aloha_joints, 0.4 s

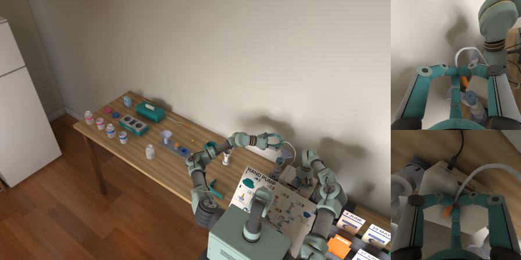R joints 106 0 -123 52 -85 86 110, 634 -17 119, 7 0 -100, 1 100 0, 15, tips 0 -14 132, 13 7 131, -14 8 133. L joints 69 48 -52 91 -75 38 -128, 661 149 316, 56 -82 -9, -81 -57 14, 0, tips 0 13 132, 6 -2 134, -4 -3 134. Torso joints 363. Base. Camera -581 -174 1468, 60 44 -67, 60 -80 1
[1.199, 0.830, -0.916, 1.582, -1.315, 0.656, -2.240, 0.00, 0.000, 0.013, 0.132, 0.006, -0.002, 0.134, -0.004, -0.003, 0.134, 1.844, -0.005, -2.139, 0.911, -1.481, 1.505, 1.922, 0.10, 0.000, -0.014, 0.132, 0.013, 0.007, 0.131, -0.014, 0.008, 0.133, 0.363, 0.000, 0.000, 0.000]

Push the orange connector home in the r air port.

[1.199, 0.830, -0.916, 1.583, -1.316, 0.655, -2.240, 0.04, 0.000, 0.001, 0.124, -0.014, 0.008, 0.117, 0.014, 0.008, 0.116, 1.836, 0.001, -2.136, 0.908, -1.483, 1.500, 1.815, 0.06, 0.000, 0.010, 0.112, -0.015, -0.009, 0.101, 0.015, -0.009, 0.102, 0.363, 0.000, 0.000, 0.000]
